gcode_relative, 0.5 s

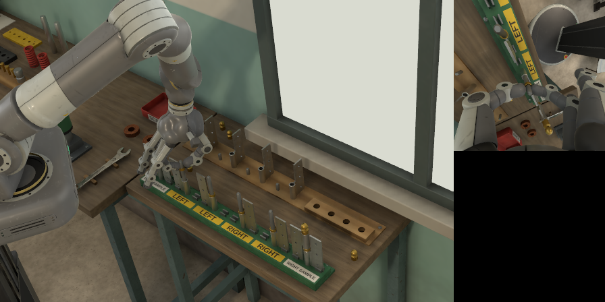R 407 175 120, -19 -3 -98, -98 -10 19, 8, tips 0 -19 158, 30 96 176, 0 12 161, -30 95 177. Camera 301 -1243 1365, 12 75 -65, 95 -28 -14

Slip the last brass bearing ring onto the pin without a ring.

G91 G1 X-0.4 Y0.2 Z-30.4 A0.0 B0.0 C0.0 S0.0
M100 (middle) 0.0 1.1 0.8
